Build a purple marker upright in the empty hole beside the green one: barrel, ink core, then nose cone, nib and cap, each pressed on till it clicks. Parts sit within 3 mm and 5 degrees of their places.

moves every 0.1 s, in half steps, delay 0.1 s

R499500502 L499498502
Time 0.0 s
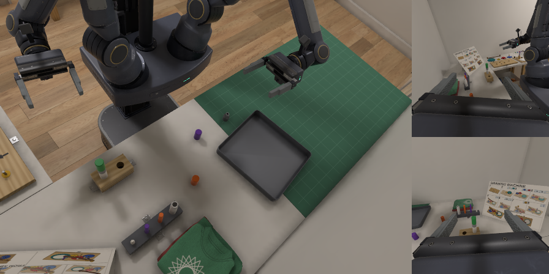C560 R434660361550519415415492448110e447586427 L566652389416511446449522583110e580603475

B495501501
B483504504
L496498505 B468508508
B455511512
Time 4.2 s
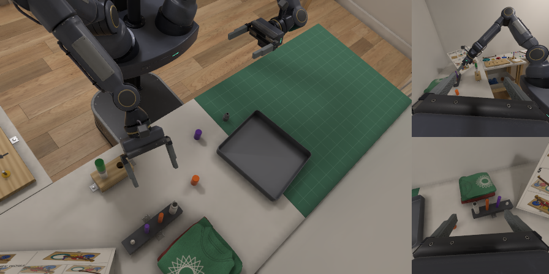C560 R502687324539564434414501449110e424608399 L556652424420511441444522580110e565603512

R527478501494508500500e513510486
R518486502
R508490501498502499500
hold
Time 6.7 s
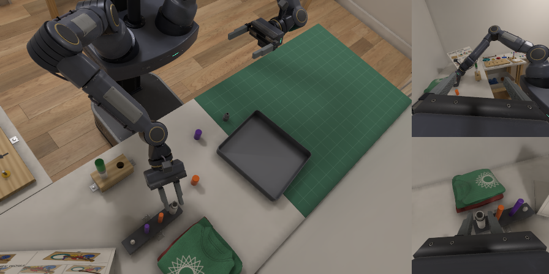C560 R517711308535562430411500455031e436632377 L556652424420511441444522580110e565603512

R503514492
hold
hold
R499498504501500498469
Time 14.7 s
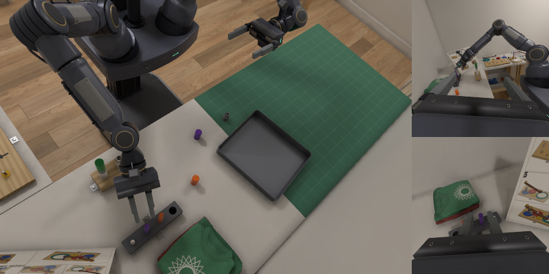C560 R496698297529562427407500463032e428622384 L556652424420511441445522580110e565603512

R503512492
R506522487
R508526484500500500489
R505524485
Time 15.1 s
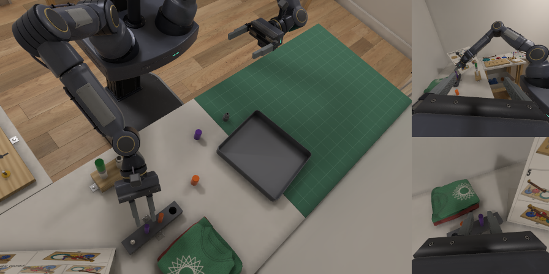C560 R497702294529562427407500463032e429625383 L556652424420511441445522580110e565603512

R503518491
R501508496
hold
hold
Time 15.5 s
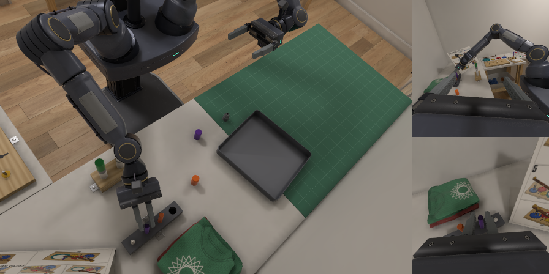C560 R498705292529562427407500463021e431628380 L556652424420511441445522580110e565603512

R499498502501500498479
hold
hold
hold
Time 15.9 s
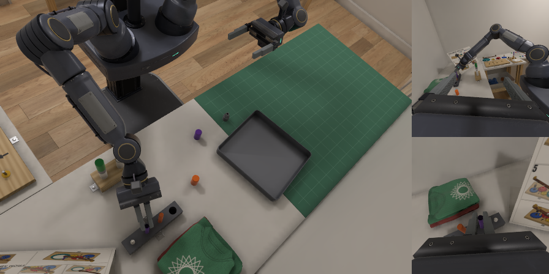C560 R498705292529562427407500463011e430628380 L556652424420511441445522580110e565603512

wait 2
R499488502
R499476502
R499462502
R497454508
R486448529
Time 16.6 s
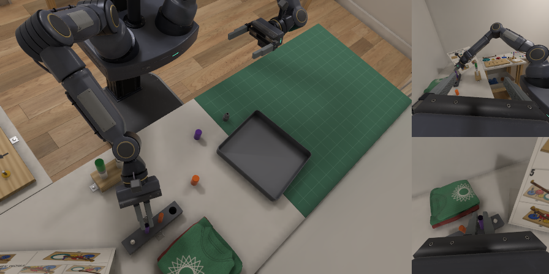C560 R498701292529562427407501463011e430626381 L556652424420511441445522580110e565603512

R473452554500502500500
R459454577500504500500
R451458593500506500500
R448460598
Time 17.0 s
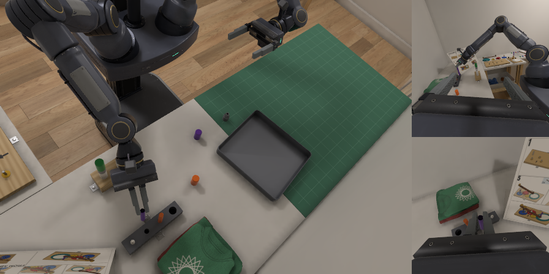C560 R493691302528562426407501464011e426615390 L556652424420511441445522580110e565603512

R448462598500504500500
R450462597500506500500
R450460599502506501500
R450462597502504501500
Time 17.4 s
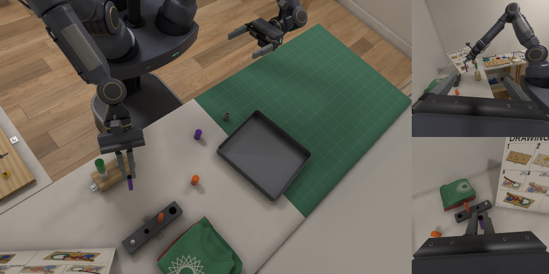C560 R482683322526561425405500468011e419601409 L556652424420511441445522580110e565603511

R452466591500504500500
R464486568500504500500
R477504543
R490514518
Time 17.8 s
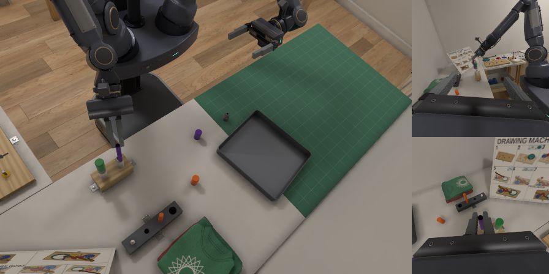C560 R473677340523561424404500471011e419592430 L556652424420511441445522580110e565603511

R496510507
hold
hold
hold
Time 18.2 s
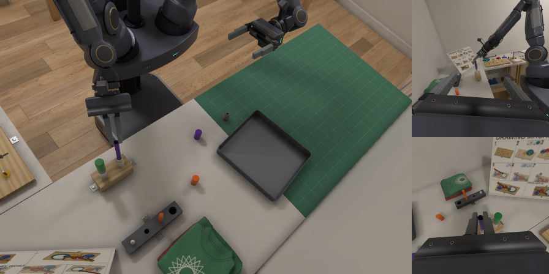C560 R471679342523562425404500471011e419592431 L556652424420511441445522580110e565603511

R497510501
R497520501
R497530501
R499538502
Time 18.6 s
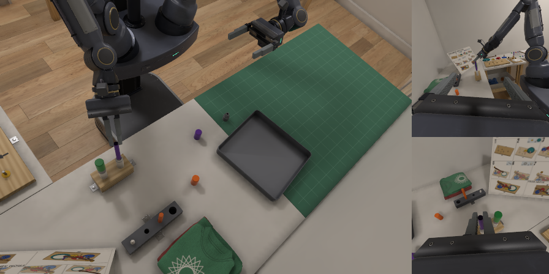C560 R471682342523562425404500471011e419592429 L556652424420511441445522580110e565603511

R499552502
R499564504
R499568502
R499566502e483548425
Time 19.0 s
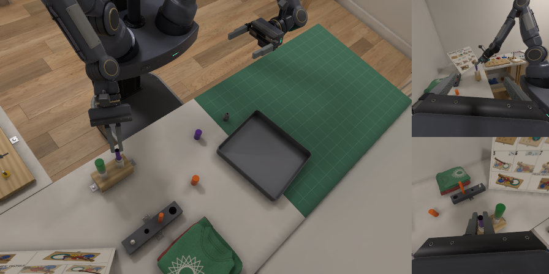C560 R471694342523562425404500471011e417597418 L556652424420511441444522580110e565603511

R499554502e483544437
R499536502
R499518502
hold
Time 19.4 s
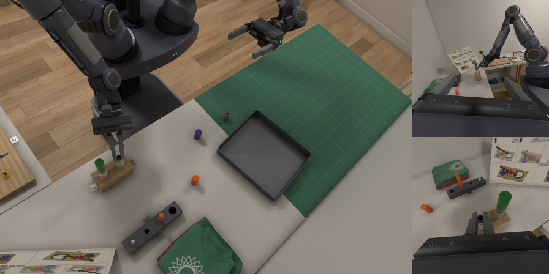C560 R471704342523561425404500471011e414605406 L556652424420511441444522580110e565603511

hold
hold
R497500503502500501517
hold
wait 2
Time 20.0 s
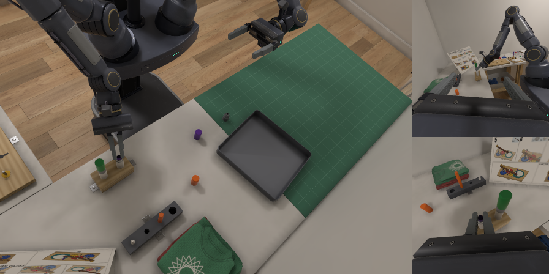C560 R471704342523561425404501471011e414606405 L556652424420511441445522580110e565603511

hold
hold
R500494500
R500488500
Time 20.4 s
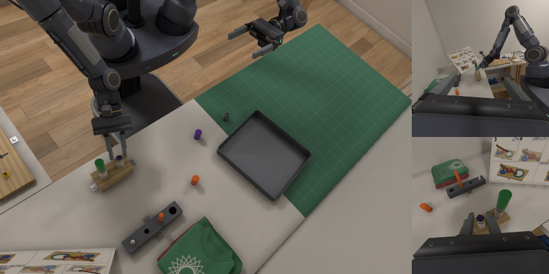C560 R471705343523562425404500471028e414606405 L556652424420511441445522580110e565603511

R503478505
R509468510
R528472522500494500500
R550488538500484500500
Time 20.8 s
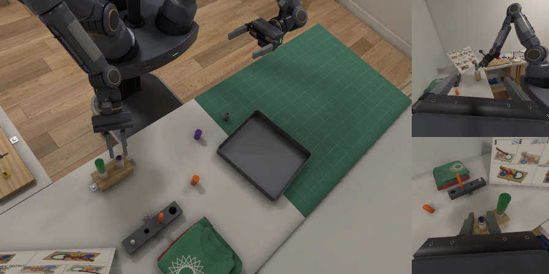C560 R472701343523562425404500471028e415603409 L556652424420511441445522580110e565603511

R569504553502478501516
R584514564502474501500
R589516568499474502500
R591516569499474502500
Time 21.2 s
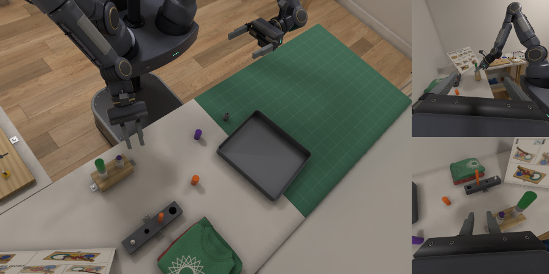C560 R486701353533563429409500458028e419603407 L556652424420511441445522580110e565603511

R589514568502474501500
R590516571502474501500
R589516568502474501500
R591516569502474501500
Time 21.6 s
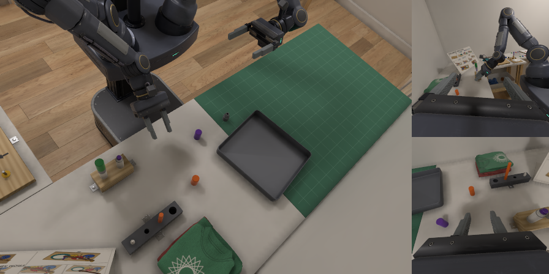C560 R505704368545563437419499441044e427609397 L556652424420511441444522580110e565603511

R589516568500474500500
R586516569500474500500
R590516571502474501500
R590516571502474501500
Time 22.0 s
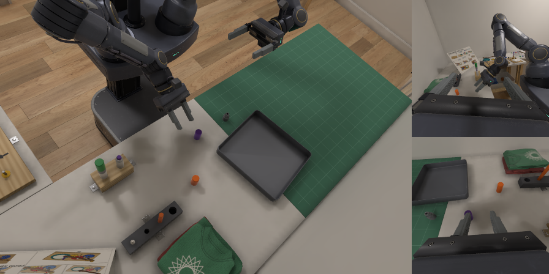C560 R524708382556564447432499427044e441616388 L556652424420511441444522580110e565603512

R586516569502474501500e572540482
R586514569500472500500
R584514569500474500500
R581514567502476501500
